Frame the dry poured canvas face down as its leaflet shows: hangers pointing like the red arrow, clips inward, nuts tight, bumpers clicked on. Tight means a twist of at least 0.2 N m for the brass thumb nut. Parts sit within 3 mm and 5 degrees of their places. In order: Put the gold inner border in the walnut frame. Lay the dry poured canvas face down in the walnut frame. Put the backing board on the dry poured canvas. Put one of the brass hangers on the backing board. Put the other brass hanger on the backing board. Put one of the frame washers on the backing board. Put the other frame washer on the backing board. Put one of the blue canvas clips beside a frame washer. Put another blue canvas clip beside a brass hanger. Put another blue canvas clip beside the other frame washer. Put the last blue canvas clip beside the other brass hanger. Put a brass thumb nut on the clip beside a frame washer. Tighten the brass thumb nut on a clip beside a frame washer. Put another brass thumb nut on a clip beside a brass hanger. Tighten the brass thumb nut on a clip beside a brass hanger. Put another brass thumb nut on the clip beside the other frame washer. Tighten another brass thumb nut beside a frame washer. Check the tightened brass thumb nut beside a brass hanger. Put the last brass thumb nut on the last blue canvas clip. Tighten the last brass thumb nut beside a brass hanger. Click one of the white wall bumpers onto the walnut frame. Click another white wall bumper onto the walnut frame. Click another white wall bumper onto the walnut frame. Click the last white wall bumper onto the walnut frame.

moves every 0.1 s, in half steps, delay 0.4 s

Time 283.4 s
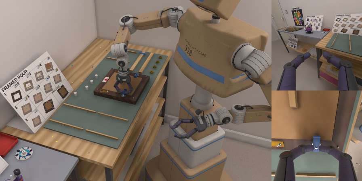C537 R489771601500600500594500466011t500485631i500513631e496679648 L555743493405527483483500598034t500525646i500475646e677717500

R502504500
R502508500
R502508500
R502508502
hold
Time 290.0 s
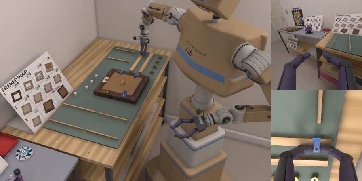C537 R523780737500600500534500594013t500485630i500514630e530673694 L555742493405527483483500598034t500525646i500475646e677717500

R497468496502506500500
R496444489502514500500i500495498e521400522 Le500500502
R490442449498524500500t500504498i500494497e532396518
R470444423498530500500t500505498i500493497e524408507
R455460401498536498500
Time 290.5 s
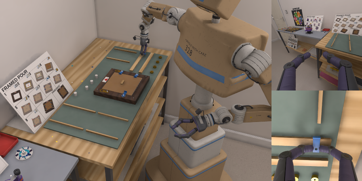C537 R522778738500600501535499594012t500484630i500513630e530668695 L555742493405527483483500598034t500525646i500475646e677717500

R448478388499540496500t500506497i500491496
R445492381500540498500t500507496i500490495
R445496383500540500500
R447496382498542500500t500508496i500488494
R447496382498542498500
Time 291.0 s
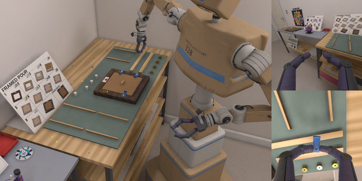C537 R514767717499600500561500579012t500485630i500513631e535647697 L555742493405527483482500598034t500525646i500475646e677717500

R445496381500542498500t500509494i500486492
R448498384500540500500
R447498382500542500500t500511494i500484491
R448498384500542500500
R445498383500542500500t500511493i500483489
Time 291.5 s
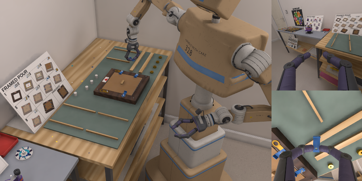C537 R500767689500600500584500554012t500485631i500513631e532650696 L555742493405527483482500598034t500525646i500475646e677717500

R448498384500542500500
R448496384500542500500t500512492i500481488e434558430
R447496382500542500500
R450496384500540500500t500513492i500480487e434536407
R451500381500542500500e434518397
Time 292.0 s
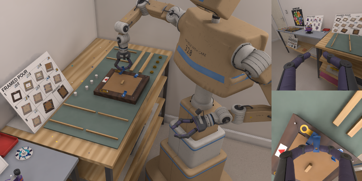C537 R484767655500600500599500514011t500485631i500513631e518670686 L555742493405527483482500598034t500525646i500475646e677717500

R457500401502536502500t500514491i500479486e446502405
R464500424502528502500e461500418
R477502450500520502500e479504445
R487504468498512502500
R494504483500506502500
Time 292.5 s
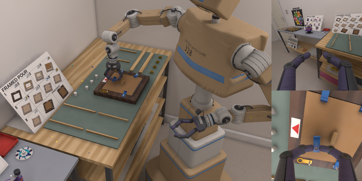C537 R471767627501600499598499480011t500485631i500513631e503677667 L554743493405527483482500598034t500525646i500475646e677717500

R498504492
R502502498500502500500
hold
hold
R502496500
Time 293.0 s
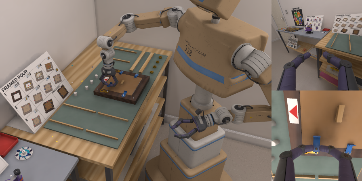C537 R466769617500600500594500466011t500485631i500513631e497678653 L555742493405527483483500598034t500525646i500475646e677717500

hold
R501498496
R500498492
R500498490
R498498488
R498498488
R498498490
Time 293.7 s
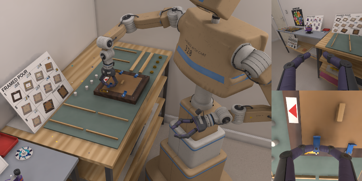C537 R466770616500600500594500466011t500485631i500513631e497678652 L555742493405527483483500598034t500525646i500475646e677717500

R498500490
R498500488
R498498488
R500498490
R500500492
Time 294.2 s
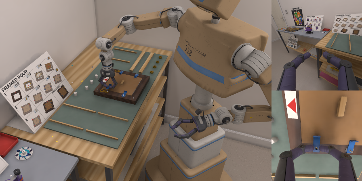C537 R464770613500600500594500466011t500485631i500513631e496679649 L555742493405527483483500598034t500525646i500475646e677717500

R501500496
R502500500
R502502500
R502502498
R502500498
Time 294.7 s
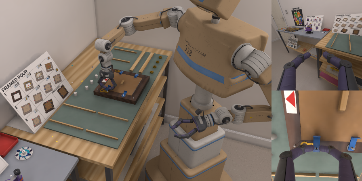C537 R463771611500600500594500466011t500485631i500513631e496680646 L555742493405527483483500598034t500525646i500475646e677717500

R502502500
R502504502
R502508502
R502508502
R502508502
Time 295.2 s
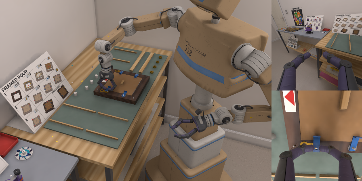C537 R463772610500600500594500466011t500485631i500513631e496680645 L555743493405527483483500598034t500525646i500475646e677717500

hold
hold
Rt500513491i500480487
Rt500507496i500490495
Rt500499500i500500501
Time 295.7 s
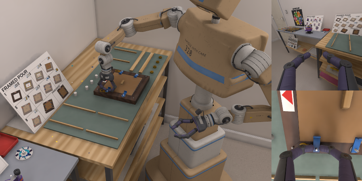C537 R463774610500600500594500466011t500485631i500513631e496681645 L555743493405527483483500598034t500525646i500475646e677717500

Rt500497500i500502500
Rt500495500i500505500
Rt500495500i500506499
hold
Rt500500499
Ri500501500
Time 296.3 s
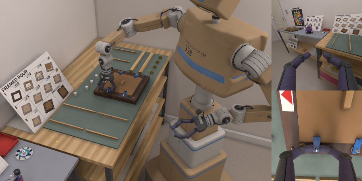C537 R463775611500600500594500466012t500484631i500513632e496681645 L555743493405527483483500598034t500525646i500475646e677717500

R502494500t500499500i500501500
R502490500t500499500
R502480500t500498500i500502500
R502468500
R504458499
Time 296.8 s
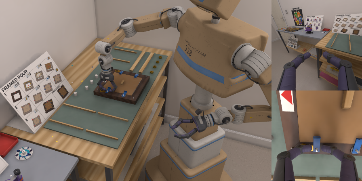C537 R463775611500600500594500466022t500480630i500519631e496681645 L555742493405527483483500598034t500525646i500475646e677717500

R504450499e494468509
R502460500e495470505
R502480500500500500500e498484502
hold
hold
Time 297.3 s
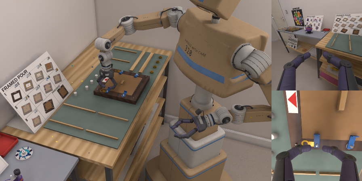C537 R463766610500600500594500466026t500478630i500521631e495677647 L555743493405527483483500598034t500525646i500475646e677717500

R502496500
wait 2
Rt500493507i500507507
Rt500477515i500524515
Rt500461516i500537516
Rt500458509i500540509
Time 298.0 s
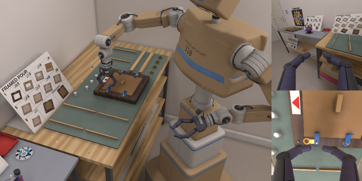C537 R463764610500600500594500466026t500478630i500521631e495675648 L555742493405527483483500598034t500525646i500475646e677717500

Rt500471501i500527502
Rt500485498i500518498
hold
hold
hold
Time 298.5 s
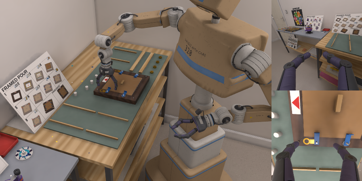C537 R463764610500600500594500466118t500431648i500565648e495675648 L555742493405527483483500598034t500525646i500475646e677717500

R522492518500492500500t500507500i500493500e503488524
R545490538500480500500t500513500i500488500e511484553
R570492561500468500500t500512500i500488500e525484583
R590496580500460500500t500509500i500489500
R597498584500458498500t500506500i500489500
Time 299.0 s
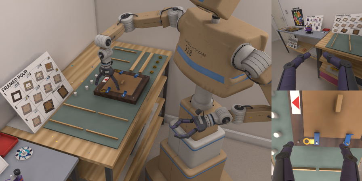C537 R465764612500600500595500468126t500427646i500572647e495674650 L554743493405527483483500598034t500525646i500475646e677717500

R597498586500456498500t500505500i500489500
R600498588500456498500t500505500i500489500
R600498588500456498500t500506500i500489500
R600498588502456498500t500507500i500489500
R600496588502456498500t500508500i500489500
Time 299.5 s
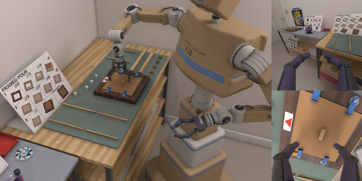C537 R487763632499600500600501503094t500443646i500553647e507670675 L555742493405527483483500598034t500525646i500475646e677717500

R597496584500456498500t500508500i500488500
R597498584500456498500t500508500i500488500
R599502586500456498500t500508500i500494500
R592506581500458500500t500508500i500494500e586444529
R577516568500464500500t500511500e567468519
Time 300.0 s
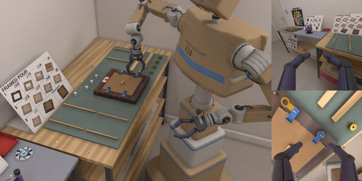C537 R510763653499600500592500538070t500452646i500539647e524663692 L555742493405527483483500598034t500525646i500475646e677718500

R555526548498472500500i500499500e537488509
R530528525498480500500t500506499i500489498
R512522510500488500500t500505500i500499500
R504514501t500507498i500490497
R502506498t500502500i500504500
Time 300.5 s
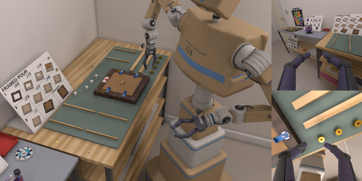C537 R534767674500600500571500570044t500468646i500528647e546650701 L555742493405527483483500598034t500525646i500475646e677718500

hold
hold
hold
hold
R502506498500498500500
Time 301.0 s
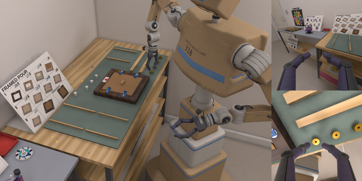C537 R536771675500600500567500574033t500474645i500523645e545651701 L555742493405527483483500598034t500525646i500475646e677717500

R501516496
R499526496500498500500
R499530494500496500500e461522488
R501522496e465516487
R502512498t500506500i500495500
R502504500t500512500i500489500
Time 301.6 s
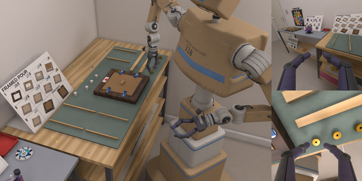C537 R536773675500600500567500575038t500473646i500527646e543653701 L555742493405527483483500598034t500525646i500475646e677717500

Rt500512500
Rt500505500i500494500
Rt500502499i500497499
R502498498t500509496i500487495
Rt500515493i500478490
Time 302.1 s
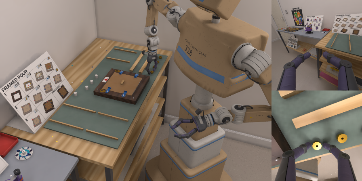C537 R536779674500600500565500576024t500481646i500521646e536657698 L555742493405527483483500598034t500525646i500475646e677717500

Rt500517492i500476489
R502492498500498500500t500517493i500476490
R500470498500486500500
R495444495500468500500
R476426482500436500500
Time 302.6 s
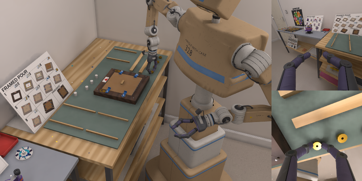C537 R536779674500600500565500576019t500483645i500519646e536657698 L555742493405527483483500598034t500525646i500475646e677718500

R454424465500408500500
R433450451500396500500
R419478443502396500500
R424496446502412500500
R444504458500436500500
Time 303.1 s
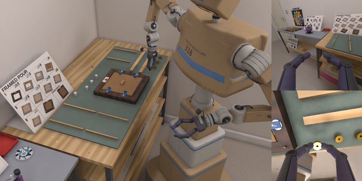C537 R533769673500600500544500590018t500484645i500519646e542650700 L555742493405527483482500598034t500525646i500475646e677717500

R466508474500456500500
R480510484500470502500
R492508491500484502500
hold
R502500500500498500500
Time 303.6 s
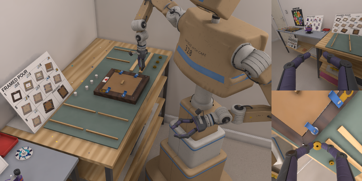C537 R515763660500600500464500593018t500484645i500519646e532655697 L554742493405527483483500598034t500525646i500475646e677718500

hold
hold
hold
hold
hold
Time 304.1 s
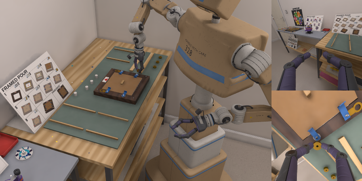C537 R512766658500600500450500586018t500484645i500519646e529658695 L555742493405527483483500598034t500525646i500475646e677717500

R504496499
hold
hold
R502498500
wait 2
R499498496
R494498493
R493500493
R493500493
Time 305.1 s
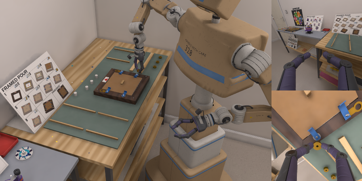C537 R513766659500600500450500587018t500484645i500519646e529658695 L555742493405527483483500598034t500525646i500475646e677717500

R492500491
R492500491
R493500493
R495500495t500515494i500475489
R499500496
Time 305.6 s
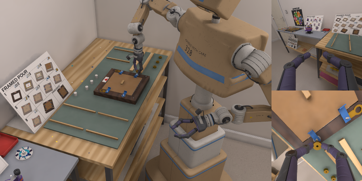C537 R510766657500600500450500587018t500484645i500519646e527660694 L555742493405527483483500598034t500525646i500475646e677717500

R502500498
R504502499
hold
R502500500
R502502500
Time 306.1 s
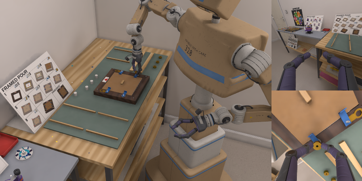C537 R509767656500600500450500587018t500484645i500518646e526661693 L555742493405527483483500598034t500525646i500475646e677717500

R502504500
R502504500
hold
hold
hold
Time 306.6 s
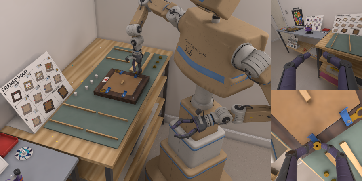C537 R509769656500600500450500587018t500484645i500518646e525662693 L555742493405527483483500598034t500525646i500475646e677717500

hold
R502496498500516500500
R502496498500538500500
R500496500500570500500
R500496500500596502500
R500496500500610502500
R500496500500616500500
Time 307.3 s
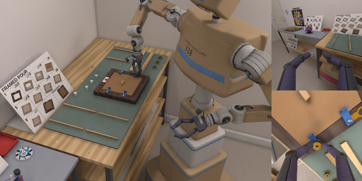C537 R509769656500600500458500591018t500483646i500518646e525662693 L555742493405527483483500598034t500525646i500475646e677717500

R500496500500614500500
R500496502500612500500
R502496502500614500500
R502496502500616502500
R502496502500614502500
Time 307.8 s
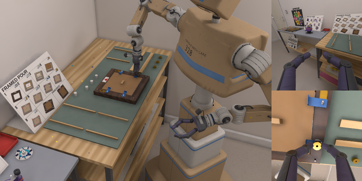C537 R509769656500600500537500593018t500483646i500518646e525662693 L555742493405527483483500598034t500525646i500475646e677717500

R502496502500614500500
R502496502500612500500
R504496499500614500500
R504496499500614500500
R504496499500614500500
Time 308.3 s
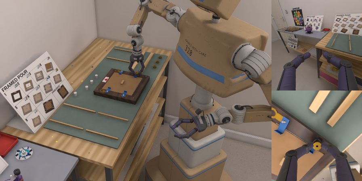C537 R509769657500600500600500503018t500483646i500518646e526662693 L555742493405527483483500598034t500525646i500475646e677718500

R504496499500616500500
R504496499500614500500
R504496499500612500500
R504496499500614500500
R504496497498614500500
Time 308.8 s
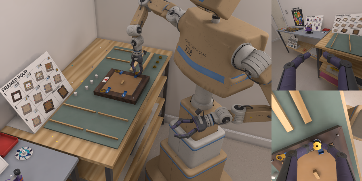C537 R509769657500600500561500421018t500483646i500518646e525662693 L555742493405527483483500598034t500525646i500475646e677718500

R504496497498614500500
R504496497500616500500
R504496497500614500500
R502496498500614500500
R502496498500612500500
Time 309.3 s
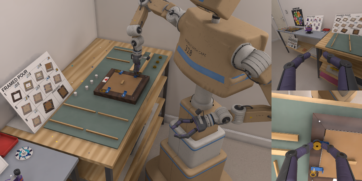C537 R510769657500600500462500407018t500483646i500518646e525662693 L555742493405527483483500598034t500525646i500475646e677717500

R502496498500616502500
R502496498500606502500t500512495i500482493
R502496498500570500500t500504499i500493498
R502494498t500499500i500501500
R500484500500490500500t500497500i500503500
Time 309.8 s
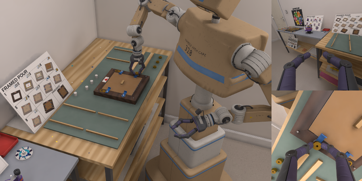C537 R509769656500600500400500497018t500483646i500518646e525662693 L555742493405527483483500598034t500525646i500475646e677717500

R500476502500466500500t500497500e512492508 Le500500500
R500482502500430500500
R500492500500400500500t500497500
R502498500500384500500
R502498500500382500500i500501500
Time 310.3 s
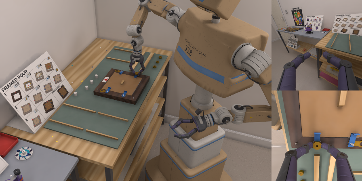C537 R509768656500600500406500534022t500481646i500520646e525661693 L555742493405527483483500598034t500525646i500475646e677717500

R504496499500380500500t500499500
R502496498500380500500
R502496498500382500500
R502498500500382500500
R502498500500382500500
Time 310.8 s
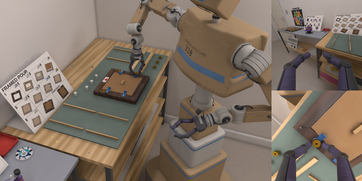C537 R509766656500600500413500450027t500478646i500522646e526661693 L555742493405527483483500598034t500525646i500475646e677717500

R504498499500380500500
R504496499500384500500
R502496498500382502500
R502496500500384502500
R504498499502382500500
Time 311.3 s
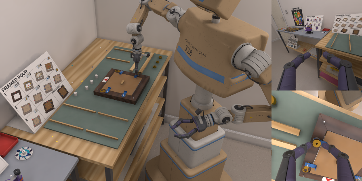C537 R509766656500600500516500401028t500477646i500522646e526660693 L555742493405527483483500598034t500525646i500475646e677717500

R502498500502380500500
R502496500500380500500
R502496500500384500500
R502496500500384500500
R502498500500380500500
